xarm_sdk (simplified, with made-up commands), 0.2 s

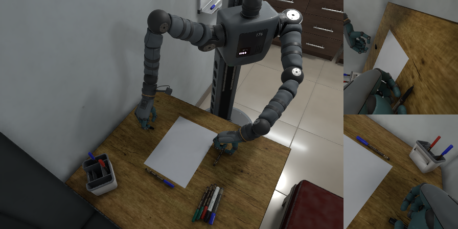R 249 -502 787, 9 9 -99, 73 -69 0, 9, tips 17 30 106, 18 65 108, 6 43 74, -10 40 66, -21 39 60. L 444 -220 749, 30 -32 -90, 72 70 -1, 7, tips 17 -31 106, 18 -63 107, 6 -43 74, -10 -40 66, -22 -39 59. Camera 885 -458 1656, -61 6 -79, 20 98 -8
right.set_servo_cartesian([248.6, -501.7, 786.5, 179.9, -7.2, 46.7])
right.set_gripper_position(83)
right.move_thumb(17.4, 29.5, 106.3)
right.move_index(17.9, 64.5, 108.0)
right.move_middle(6.3, 43.4, 74.3)
right.move_ring(-9.8, 40.1, 66.5)
right.move_little(-20.9, 38.9, 59.8)
left.set_servo_cartesian([443.9, -219.7, 748.5, -179.6, 26.0, 134.4])
left.set_gripper_position(66)
left.move_thumb(17.2, -30.7, 106.0)
left.move_index(17.9, -63.0, 107.1)
left.move_middle(6.4, -43.3, 74.3)
left.move_ring(-9.8, -40.1, 66.1)
left.move_little(-21.6, -38.9, 59.0)

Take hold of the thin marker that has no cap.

right.set_servo_cartesian([248.8, -501.5, 786.6, 180.1, -7.1, 46.6])
right.set_gripper_position(85)
right.move_thumb(17.4, 29.5, 106.9)
right.move_index(17.9, 64.6, 108.1)
right.move_middle(6.3, 43.4, 75.1)
right.move_ring(-9.9, 39.5, 66.1)
right.move_little(-20.6, 38.8, 59.7)
left.set_servo_cartesian([443.8, -219.5, 748.0, -179.7, 26.1, 134.3])
left.set_gripper_position(68)
left.move_thumb(17.2, -31.6, 106.0)
left.move_index(17.9, -62.0, 108.1)
left.move_middle(6.3, -43.4, 74.5)
left.move_ring(-9.8, -40.2, 65.5)
left.move_little(-21.4, -38.9, 59.1)
